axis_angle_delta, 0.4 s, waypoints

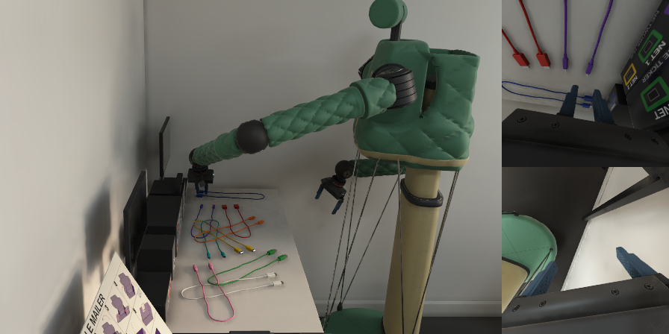R 247 -226 -5, 33 -15 -93, 68 -65 34, 110. L 823 -45 84, 2 -44 -90, 100 6 -1, 28. Base. Camera 413 2043 889, 9 -95 -31, -99 -11 4

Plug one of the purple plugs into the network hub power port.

right position: 0.0 0.0 0.0
left position: 0.2 0.2 -6.7; rotation: 0.18 -0.27 -0.95 1.0
base: 0.0 0.0 0.0
